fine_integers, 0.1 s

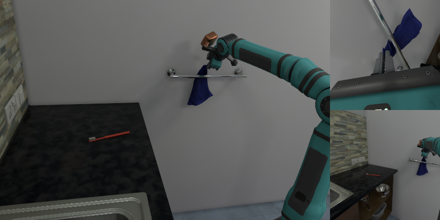R 661 -342 244, 56 -48 -67, -26 67 -69, 4. Camera 79 965 657, 48 -76 -44, -82 -57 7
66057,-34170,24396,-6383,24354,-9139,408

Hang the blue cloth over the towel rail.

63377,-31737,22141,-6925,23536,-9340,0
